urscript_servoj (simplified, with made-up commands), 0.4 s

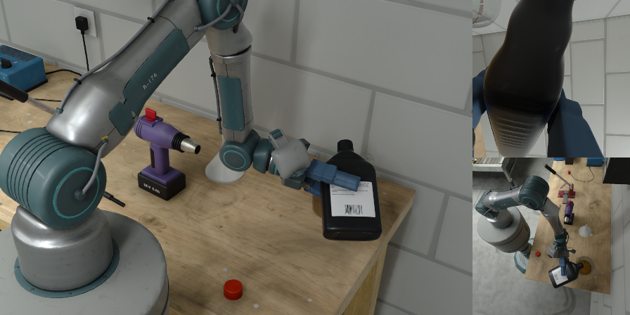R joints 38 56 116 -110 80 -75, 316 -517 1069, -29 -95 -13, -40 -1 92, 62. Torso joints 348. Camera -729 -310 1846, 82 3 -57, 4 -100 1
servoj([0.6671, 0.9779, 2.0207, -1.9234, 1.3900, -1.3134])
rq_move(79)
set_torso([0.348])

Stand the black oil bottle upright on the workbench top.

servoj([0.6624, 0.9592, 2.0645, -1.9234, 1.3125, -1.0065])
rq_move(122)
